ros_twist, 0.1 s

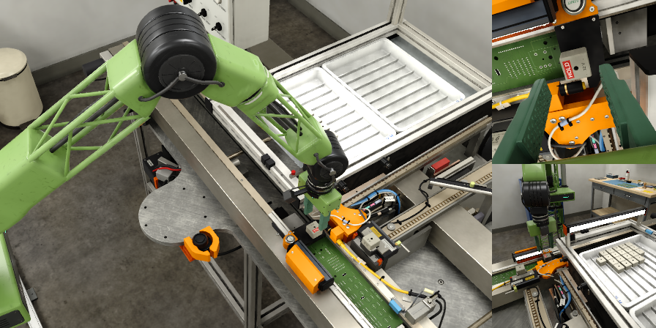R 900 -186 190, 0 -1 -100, -11 99 -1, 50. Base. Camera 344 -884 1380, 30 59 -74, 89 -45 0

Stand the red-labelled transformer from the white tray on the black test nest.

twist: {linear: {x: -0.069, y: -0.028, z: 0.189}, angular: {x: 0.00, y: 0.00, z: 0.00}}
gripper: {position: 0.050}
cmd_vel: {linear: {x: 0.000, y: 0.000}, angular: {z: 0.00}}
